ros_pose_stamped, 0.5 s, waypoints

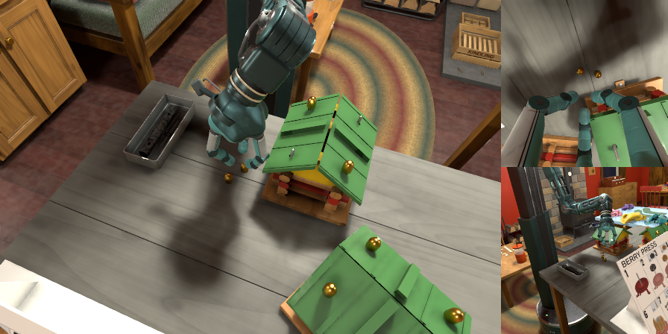R 459 -122 107, 0 2 -100, -25 97 2, 24, tips 0 -20 152, 18 10 152, -18 10 152. Base. Camera 818 -150 590, -56 8 -82, 10 99 2
pose: {position: {x: 0.4594, y: -0.1218, z: 0.1066}, orientation: {x: -0.127, y: 0.992, z: 0.011, w: 0.002}}
gripper: {position: 0.0244}
thumb: {thumb_x: 0.0000, thumb_y: -0.0204, thumb_z: 0.1524}
index: {index_x: 0.0180, index_y: 0.0104, index_z: 0.1522}
middle: {middle_x: -0.0176, middle_y: 0.0102, middle_z: 0.1525}
base: {forward: 0.0000, left: 0.0000, turn_left: 0.000}

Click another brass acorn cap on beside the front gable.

pose: {position: {x: 0.4454, y: -0.1488, z: 0.0641}, orientation: {x: -0.109, y: 0.994, z: -0.001, w: 0.000}}
gripper: {position: 0.0246}
thumb: {thumb_x: 0.0000, thumb_y: -0.0196, thumb_z: 0.1525}
index: {index_x: 0.0181, index_y: 0.0103, index_z: 0.1522}
middle: {middle_x: -0.0179, middle_y: 0.0106, middle_z: 0.1529}
base: {forward: -0.0001, left: 0.0000, turn_left: 0.000}
